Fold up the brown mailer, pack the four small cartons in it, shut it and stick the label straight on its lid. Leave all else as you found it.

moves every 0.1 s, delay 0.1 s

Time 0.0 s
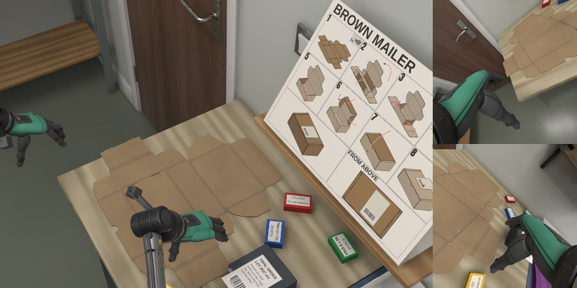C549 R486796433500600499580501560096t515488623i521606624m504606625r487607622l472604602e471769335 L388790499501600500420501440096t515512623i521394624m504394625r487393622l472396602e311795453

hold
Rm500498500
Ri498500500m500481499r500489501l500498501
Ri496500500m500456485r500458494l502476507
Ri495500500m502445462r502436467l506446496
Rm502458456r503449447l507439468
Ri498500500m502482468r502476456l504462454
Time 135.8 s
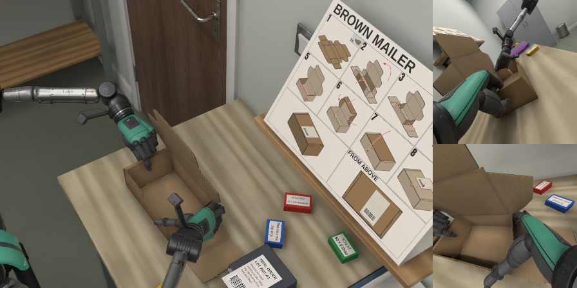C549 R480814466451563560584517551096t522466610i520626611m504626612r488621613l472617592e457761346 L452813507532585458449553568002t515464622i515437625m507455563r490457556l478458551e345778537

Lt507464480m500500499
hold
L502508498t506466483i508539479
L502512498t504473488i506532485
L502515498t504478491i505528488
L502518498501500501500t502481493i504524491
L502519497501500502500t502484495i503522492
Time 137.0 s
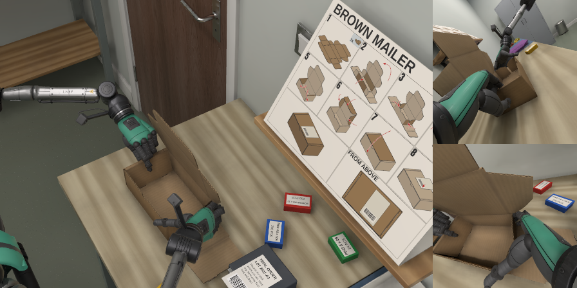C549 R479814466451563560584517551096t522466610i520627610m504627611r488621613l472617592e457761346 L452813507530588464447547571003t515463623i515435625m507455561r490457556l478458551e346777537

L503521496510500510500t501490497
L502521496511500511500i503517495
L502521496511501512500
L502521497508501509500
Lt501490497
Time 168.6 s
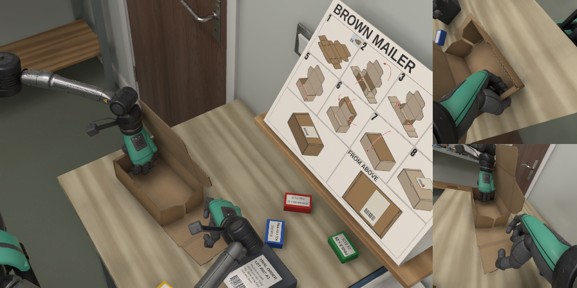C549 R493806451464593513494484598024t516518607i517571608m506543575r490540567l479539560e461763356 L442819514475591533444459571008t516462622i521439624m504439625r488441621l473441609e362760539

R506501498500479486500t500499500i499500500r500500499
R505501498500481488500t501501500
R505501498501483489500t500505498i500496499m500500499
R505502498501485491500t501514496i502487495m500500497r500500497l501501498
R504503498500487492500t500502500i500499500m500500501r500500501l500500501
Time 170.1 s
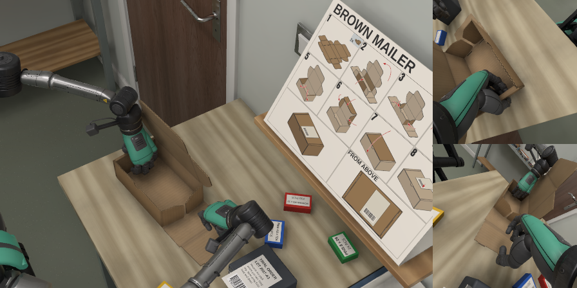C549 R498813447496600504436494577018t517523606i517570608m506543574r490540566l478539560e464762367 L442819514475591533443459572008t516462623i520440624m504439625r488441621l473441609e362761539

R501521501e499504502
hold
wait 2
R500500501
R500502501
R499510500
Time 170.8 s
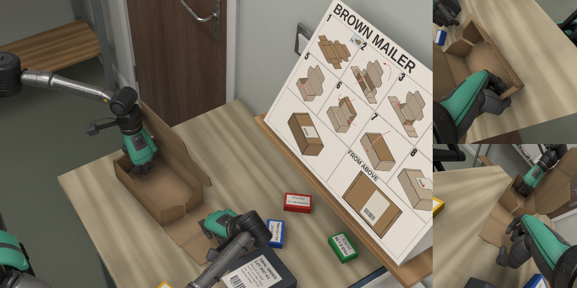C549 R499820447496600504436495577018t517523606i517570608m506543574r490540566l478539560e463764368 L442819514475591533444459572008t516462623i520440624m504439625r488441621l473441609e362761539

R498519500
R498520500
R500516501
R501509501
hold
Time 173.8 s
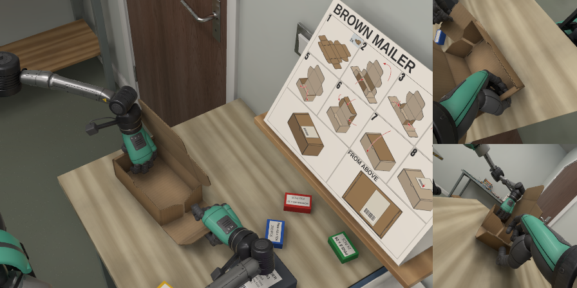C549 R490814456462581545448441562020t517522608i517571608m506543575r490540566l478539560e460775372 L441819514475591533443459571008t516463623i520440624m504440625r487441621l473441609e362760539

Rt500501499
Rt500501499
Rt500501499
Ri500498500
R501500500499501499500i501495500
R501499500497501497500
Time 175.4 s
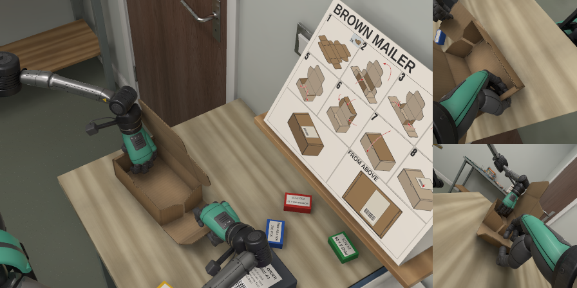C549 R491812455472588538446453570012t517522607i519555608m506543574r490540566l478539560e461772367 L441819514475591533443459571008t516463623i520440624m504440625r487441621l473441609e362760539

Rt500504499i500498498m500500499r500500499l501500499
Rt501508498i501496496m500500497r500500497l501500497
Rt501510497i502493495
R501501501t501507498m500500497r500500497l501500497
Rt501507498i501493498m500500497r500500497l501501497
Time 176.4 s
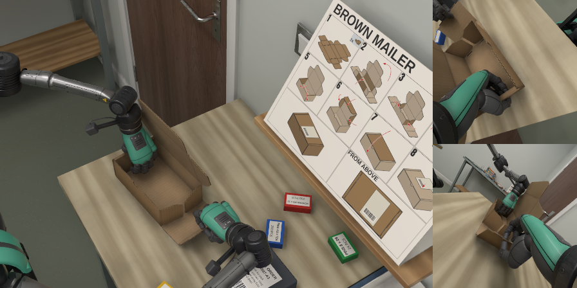C549 R491812455472589537446454570000t518534606i520548607m506543566r490540559l479540553e461772367 L441819514475591533443459571008t516463623i520440624m504440625r487441621l473441609e362760539

R491480515492501487500m500500497r500501498
R487476519491501483500
R485477521492502482500e506479494
R483480522493502481500t500506496i502490493m500501499r499501499l500501499
R482482523494503481500
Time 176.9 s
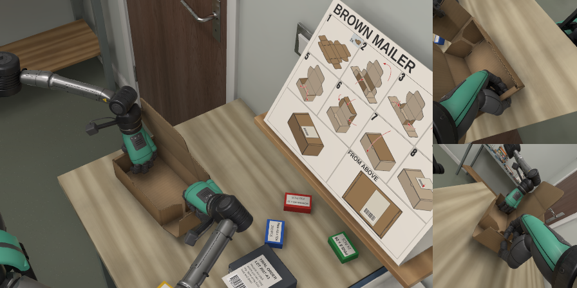C549 R485802463499597524438481576000t518534607i520549607m506544563r490541557l478541552e463763363 L441819514475591533443459571008t516463623i520440624m504440625r487441621l473441609e362760539

R481487524494503482500
R480491526494503483500
R474495530494503484500t500509494i502493494m500501500r500501499
R470499535493504485500i501495496
R469503536493505486500t501515488
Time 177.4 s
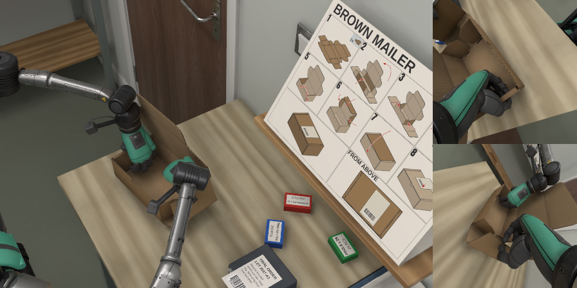C549 R476798475531594512441509581001t517530611i520547606m506545563r490542556l478542551e465757370 L441820515476592532443460572008t516464623i520441624m504441624r488442621l473441609e361761540

R481506525493506487500t502511491
R495506509497502495500t503507494i502490492e501495510
R509502492502499505500t503505497
R523499475507496516500t503503499i503488490
R529499467509494520500
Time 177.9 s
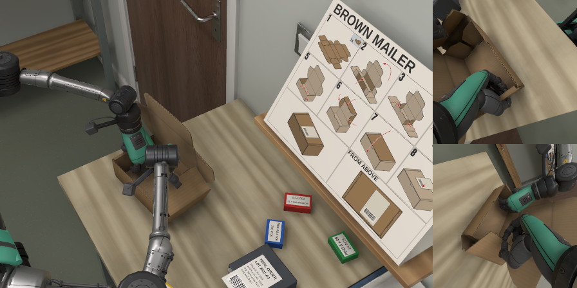C549 R473798478537593508444515582000t516535606i519550609m506545563r490543556l478542551e466754375 L441819515475591533443459571008t516463623i520441624m504440624r488442621l473441609e362760539

R522500476507495515500
R510501490t502502499i503488489
hold
hold
Ri503489490
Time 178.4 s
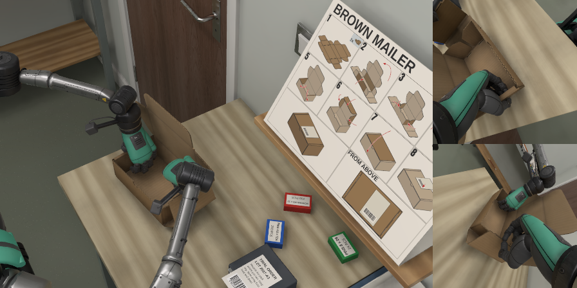C549 R480798471520597516439500579000t517534606i520549608m506545563r490543556l478542551e465758366 L441820515475591533443459571008t516463623i520441624m504440624r488442621l473441609e362760539

Rt502500503i501495500m500500501
Rt500486514i497516515m500500502r500500502
Rt498468518i495543519m500499507r500499504l501499502
Rt496462513i495551513m500500507r500498507l501498505
Rt498469504i498537501m500500506r500499505l500499505
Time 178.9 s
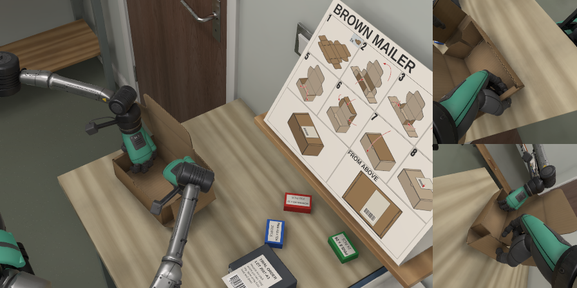C549 R479798471520597516439499579045t516505625i515586628m506544569r490541560l479540553e465758366 L441820515475591533443459571008t516463623i520441624m504440624r488442621l473441609e362760539

Rt500485499i500518497m500500505l500499503
Rt500492498i500509497m500499504r500500502l500500502
Rt500497499r500500502l500500502
Ri500502499r500500502
Ri500501500r500500502l500500502
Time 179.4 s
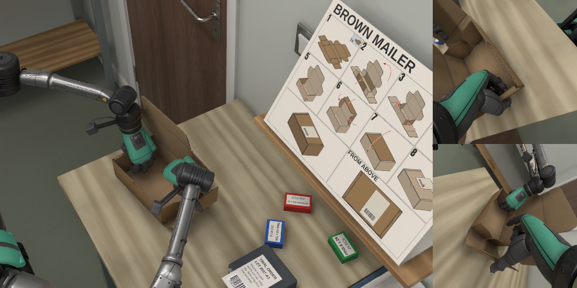C549 R480798471520597516439499579071t515488623i515605623m506544574r490541564l478540557e465758366 L441820515475591533443459571008t516463623i520441624m504440624r488442621l473441609e362760539

hold
Rr500499501l501500501
Rr500499501
Rl501499501
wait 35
R504493496502500504500t500510502i500490502
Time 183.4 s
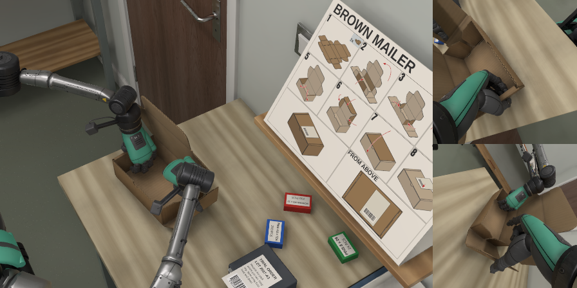C549 R480798471520597516439499579072t515488623i515606624m506544574r490540566l479539560e465758366 L441820515475591533443459571008t516463623i520441624m504440624r488442621l473441609e362760539

R507485491504500508500t500515502i500484502
R510482488505499509500t500515501i500484501
R510483488504499509500t500511500i500488500
R510486489504500509500t500509500i500489500
R510489489504500510500t500512500i500488500
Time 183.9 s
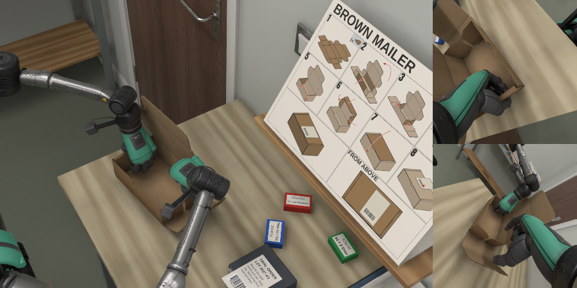C549 R483789466506597524440485578043t515506625i515584626m506544574r490540566l479539560e464758363 L441820515475591533443459571008t516463623i520441624m504440624r488442621l473441609e362760539

R510494489505500509500t500512500i500488500
R511497489505500509500t500510500i500488500
R511500488505501509500t500509500i500493500e498502493
R512501488505502509500t500509500i500494500
R513502488505503508500t500500499
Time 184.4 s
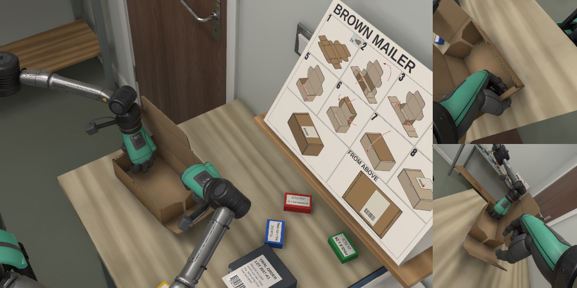C549 R487787460491594532444468577019t515522625i515569626m506544574r490540566l479539560e463760359 L441820515475591533443459571008t516463623i520441624m504440624r488442621l473441609e362760539

R514503489506503509500t501505498i501490498m500500499r500500499l500500499
R514504489506503509500t500504500i500498500m499500500r500501500
R513505489505503509500t500506500i500496499m500500499r500500499
R511504490505504508500t500499501i499503501m500500501r500500501
R510504492506504507500t500501500i499500500r500500501
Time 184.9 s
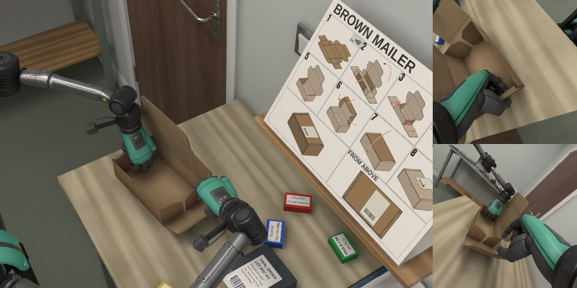C549 R492788455480589541454454576011t515527624i516564625m506544573r490540566l479539559e461763357 L441820515475591533443459571008t516463623i520441624m504440624r488442621l473441609e362760539

R508505494506504507500i500503500l500500501
R506505496506503506500t500501500i500501500
R504506498506503505500
R503506499506503505500r500500499
R501508499506502504500
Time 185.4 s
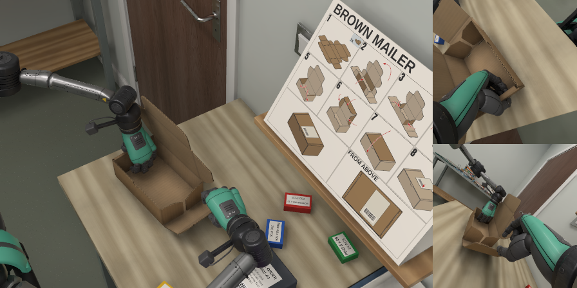C549 R495790453474581552464442573013t515527624i515566625m506544575r490540567l478539560e460766355 L441820515475591533443459571008t516463623i520441624m504440624r488442621l473441609e362760539

R500509499506502504500
R499510500506502503500
R499510501506503503500
R498510501506503502500
R498510501505502502500
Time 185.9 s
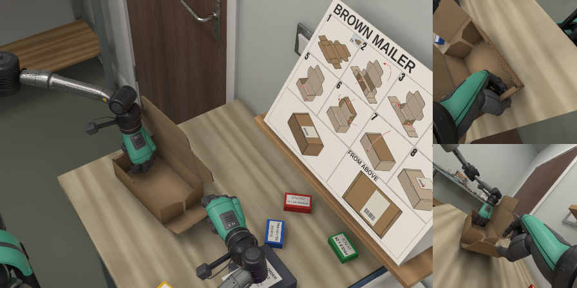C549 R494795453472573563471432567013t515527624i515566625m506544575r490540566l478539560e456772353 L441820515475591533443459571008t516463623i520441624m504440624r488442621l473441609e362760539

R499507500503501501500
hold
hold
hold
R509505491e497508503
R516510482499500499500e497509504
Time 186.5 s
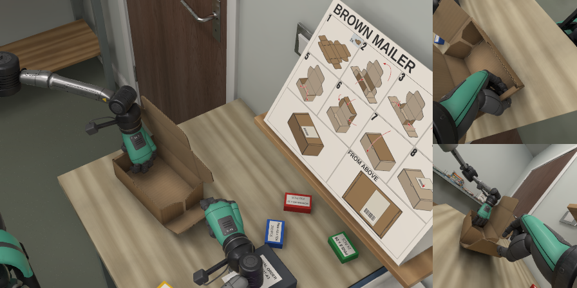C549 R493796453472571565472430565013t515527624i515566625m506544575r490540566l478539560e455775353 L441820515475591533443459571008t516463623i520441624m504440624r488442621l473441609e362760539

R515520483
R508525492499500500500
R498525504
R491518513
R484509520501500500500
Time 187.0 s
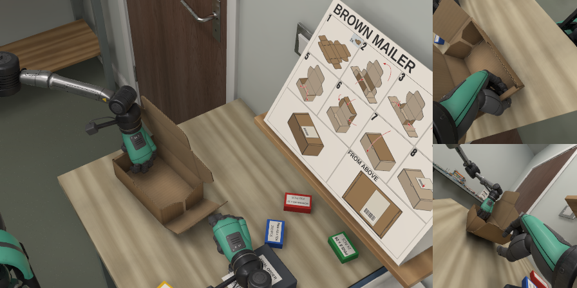C549 R497806449473572564472430566013t515527624i515566625m506544575r490540566l478539560e454779356 L441820515475591533443459571008t516463623i520441624m504440624r488442621l473441609e362760539

R482502522502500501500
R481496523503499501500
R481494524503498502500e499504504
R482492524503497502500e501502506
R482492524503496501500i499501500
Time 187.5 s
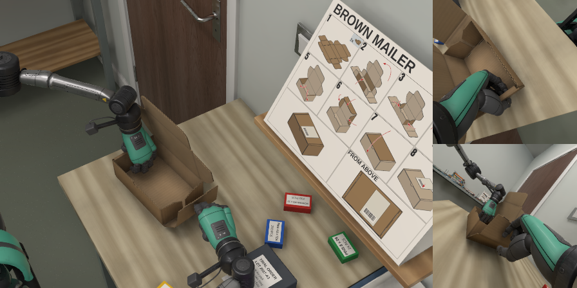C549 R488806459471569566472428563012t515527624i515565625m506544575r490540566l478539560e453782357 L441820515475591533443459571008t516463623i520441624m504440624r488442621l473441609e362760539

R479494527501493500500i499506501
R477498530499491500500i498512502
R478503531495488497500i498513502
R480509529490487494500i498513502
R483511524485489490500i498514502
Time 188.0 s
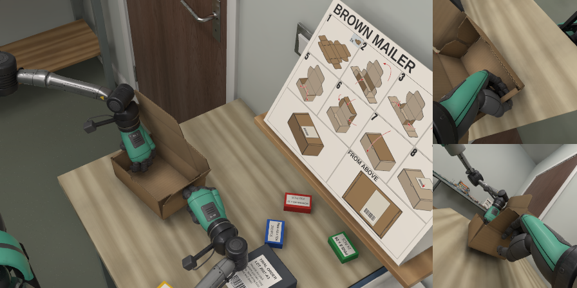C549 R480803469463568564466426559009t515527624i516559624m506543574r490540566l478539560e455783365 L441819515478593530442463573015t517470624i520440624m504440624r488442621l473441609e359761540

R491511514482494488500i498515502
R492513510482495487500i497524505e511482510
R492514511483496488500i496528506e509483510 Lr500501500
R493516509488497492500i496530506
Ri496533506
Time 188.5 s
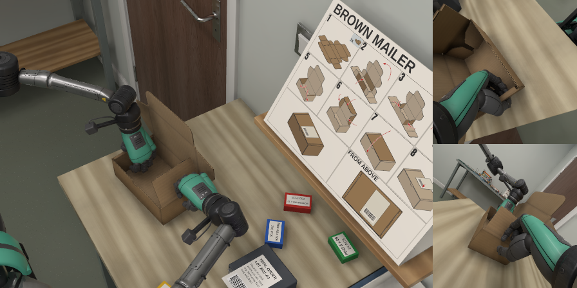C549 R477806474472588538446453570005t515527624i517552620m506544575r490540566l478539560e461773373 L441819515475591533443459571008t515464623i520441624m504441624r488442621l473441609e361760539

Ri495536506
Ri495538506
Ri495540505
Ri495541505
Ri495542504
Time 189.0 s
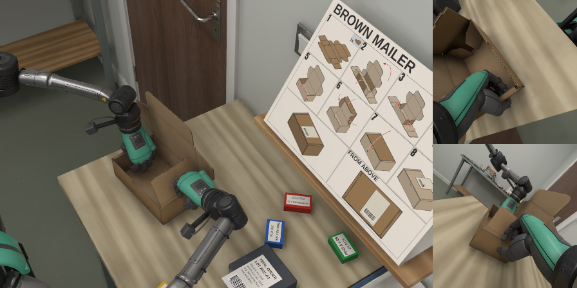C549 R477806473473589536445455570006t515527624i517554621m506544575r490540566l478539560e461773373 L441820515475591533443459571008t516464623i520441624m504441624r488443621l473441609e361760539

Ri495543504
hold
hold
Ri495542503
R496514504499500500500t500495500i495549502
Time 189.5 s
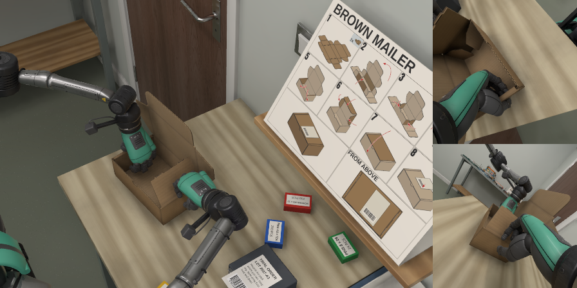C549 R478806473473589536445455570007t515527624i517555621m506544575r490540566l478539560e461773373 L441820515475591533443459571008t516464623i520441624m504441624r488443621l473441609e361760539

R504507496502500502500t500490500i496553500
R508501491505500505500
R507494494508501507500
R502490498511502509500
R500492500514504510500i500514497
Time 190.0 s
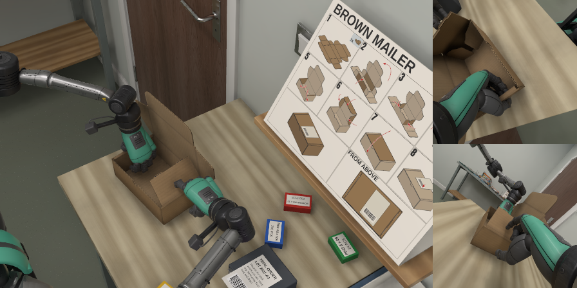C549 R480805470467584544449445566040t515518624i513602623m506544575r490540566l478539560e460775371 L441820515475591533443459571008t516464623i520441624m504441624r488443621l473441609e361760540

R499494501515504511500i501481503
R496494505514503510500i502471504
R493495509510502507500i502474503
R490499512504501503500i501487500e497505501
R491504512498500499500i500495500e501498501
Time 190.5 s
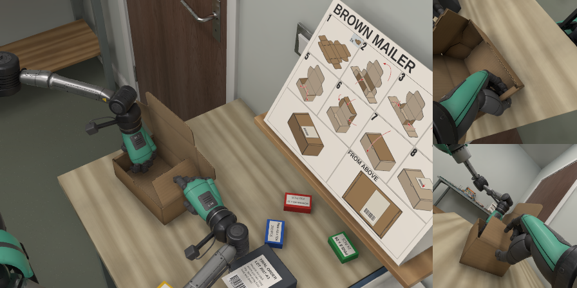C549 R477800473458566562463425555029t515517624i515580626m506544575r490540566l478539560e456782370 L441819515475591533443459571008t516464623i520441624m504441625r488442621l473441609e362760539

R493507510492499495500
R495508508487499492500i500499500
R496509507484498489500
R498511506484497489500
R499513505487496490500i500498500
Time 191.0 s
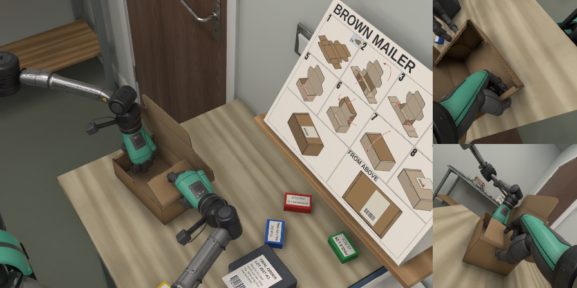C549 R474804477466581548453442566028t515517624i515578625m506544575r490540566l478539560e458778371 L441819515475591533443459571008t516464623i520441624m504441625r488442621l473441609e362760539

R500514503490497493500i500497500
R500514502493498495500i500496500
R501512501496499497500t500504500i501495500m500500499l500500499
Rt499500500i501498500
Rt500499500
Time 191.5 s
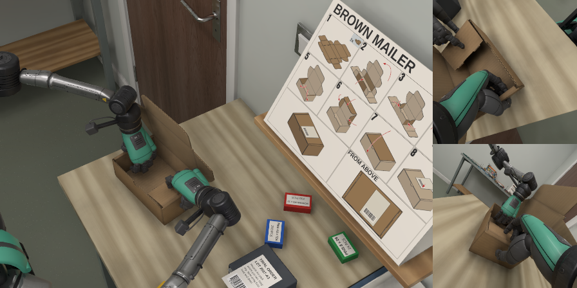C549 R474810478473590535445456571026t515519624i515577625m506544574r490540566l478539560e460775375 L441819515475591533443459571008t516464623i520441624m504441625r488442621l473441609e362760539

R501502500499500500500i500499500l501500500
Rm500500501
Ri500498500
Rt500505500i500499500
R503502499502499501500i500499500
R505502497503499502500t500505500i501500500
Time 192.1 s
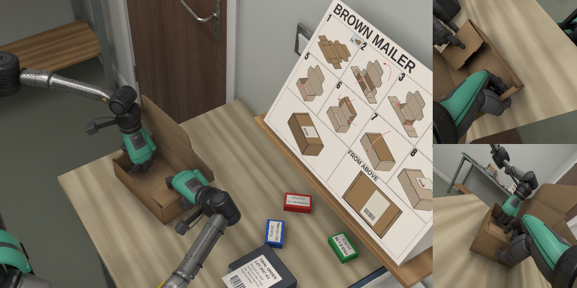C549 R474810477473590534445456571028t515518624i515577625m506544575r490540566l479539559e460775375 L441819515475591533443459571008t516464623i520441624m504441625r488442621l473441609e362760539

R506502497502499502500t500504500
R506501497502499502500t500504500
R505501498502499502500t500504500i499500500
R504501498502499502500t499504500i499500500
R504501499t500506498i500491499m500500499
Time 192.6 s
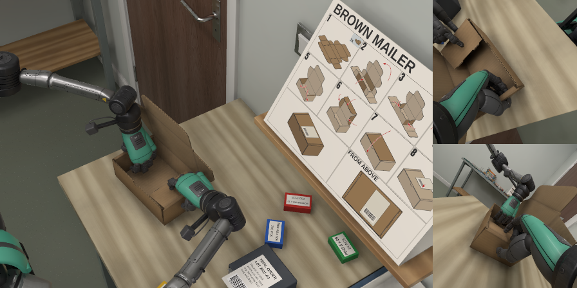C549 R476811476470587538445452568023t515524625i516580625m506544575r490540566l479539559e460776376 L441819515475591533443459571008t516464623i520441624m504441625r488442621l473441609e362760539

Rm500500498r500500499l500501499
Rm500500497r500500498l500501498
Rt500506499
Rt500507499i500496500
Ri500496500
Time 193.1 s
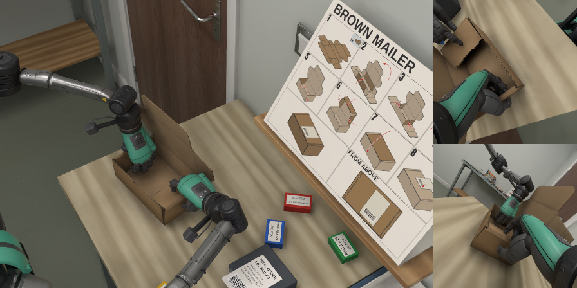C549 R476811476469587538445450567019t515526624i515576625m506544572r490540564l479540558e459776376 L441819515475591533443459571008t516464623i520441624m504441625r488442621l473441609e362760539

Rt500507499i500495500r500501499
hold
hold
Rt500507499i501493499m500500499
hold
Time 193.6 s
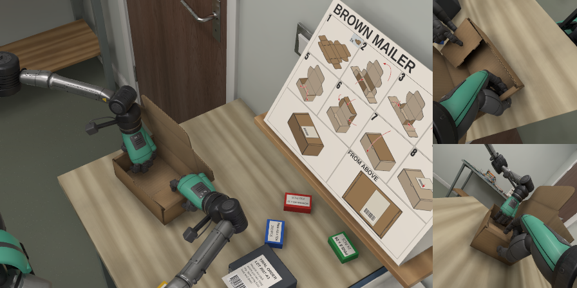C549 R476811476469587538445450567018t516527624i515576626m506544572r490541563l479540557e460776376 L441819515475591533443459571008t516464623i520441624m504441625r488442621l473441609e362760539

hold
hold
R501502500501499501500
hold
R501503500
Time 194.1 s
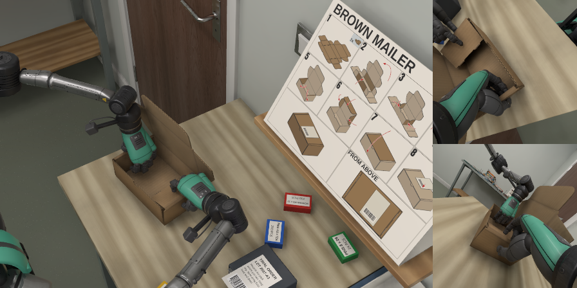C549 R476811476468587539445450567017t516527624i515575625m506544571r490541563l479540557e459776377 L441819515475591533443459571008t516464623i520441624m504441625r488442621l473441609e362760539

hold
R501503500
R501503500501500501500
hold
R501502501
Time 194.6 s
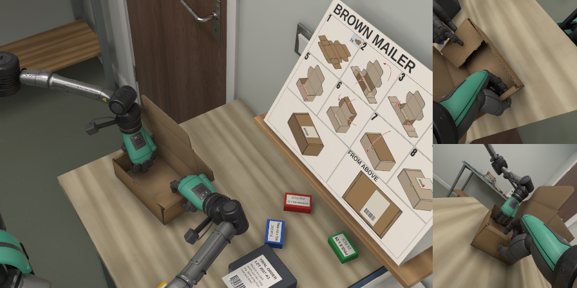C549 R476811475467586540445448566015t516529624i515575625m506544571r490541563l479540557e459777377 L441819515475591533443459571008t516464623i520441624m504441625r488442621l473441609e362760539

hold
hold
R501503499501506501500
R501505498503512502500e495506476
R500506497505515502500e493508471
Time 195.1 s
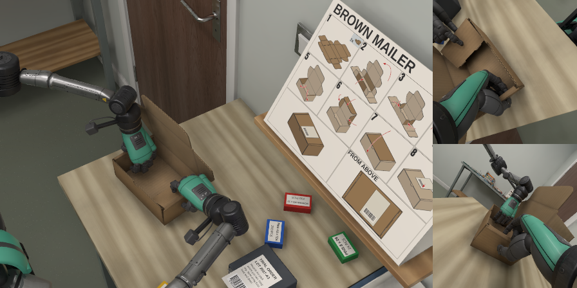C549 R476811476468585541447448567015t516529624i515575625m506544571r490541563l479540557e459777376 L441819515475591533443459571008t516464623i520441624m504441625r488442621l473441609e362760539

R500507498505515502500e491508472
R500507498505515503500
R500507498505515503500i500493499
R500507498505515503500
R500507498504515502500t503503500
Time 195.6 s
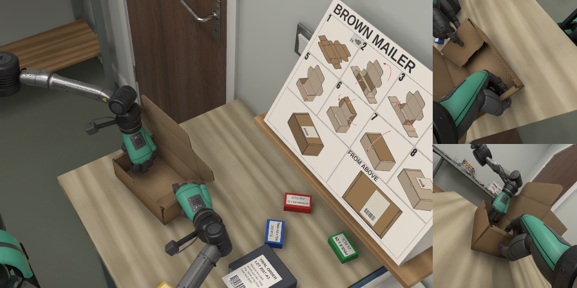C549 R476813475478580556469440574012t514532623i516574625m506544571r490541563l479540557e453782360 L441819515475591533443459571008t516464623i520441624m504441625r488442621l473441609e362760539

R501508498504516502500t504504500i500492499
R501508498504515502500t504505499i500490498r500500499l500500499
R501506498503510502500
Rt504506499i500488498m500500499
R502502500t504505499i500488498r500500499
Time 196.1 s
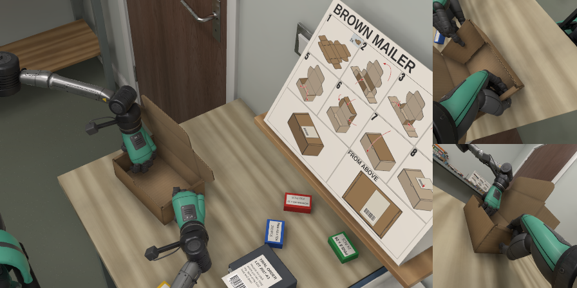C549 R476815474489576564487435574006t514536622i516571625m506544571r490541562l479540557e449785353 L441819515475591533443459571008t516464623i520441624m504441625r488442621l473441609e362760539

Rt504506498i500488497m500500499l500500499
Rt505508498i501486497m500500499
Rt505509497i501485496r500500499
Rt505510497m500500499
Rt505512496i501484495m500500499l501500499
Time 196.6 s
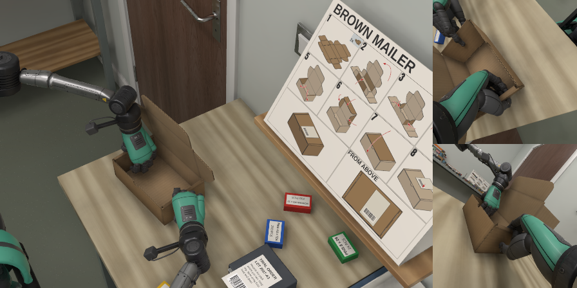C549 R476815474489576564487435574005t514536622i516569625m506544569r490541562l478540556e449785353 L441819515475591533443459571008t516464623i520441624m504440625r488442621l473441609e362760539

R503502499i502483495m500500498r500501499
Rt506514496i502482495r500501498l500501499
Rt506514495i502481494m500500498l500501498
R503501499t506515495i502480494r499501498
Rt506516494i502478493m500501498r499501498
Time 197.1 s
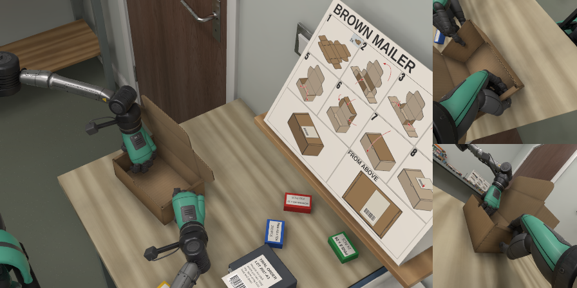C549 R476815474489576564486435575004t514537622i516569625m506544567r490542559l479541554e449785353 L441819515475591533443459571008t516464623i520441624m504440625r488442621l473441609e362760539

Rt506517494m500501498l500500499
R503501498t507518493i503477492m500501498r500501498l500501498
Rm500500498
Rt507517493
Rr500500499
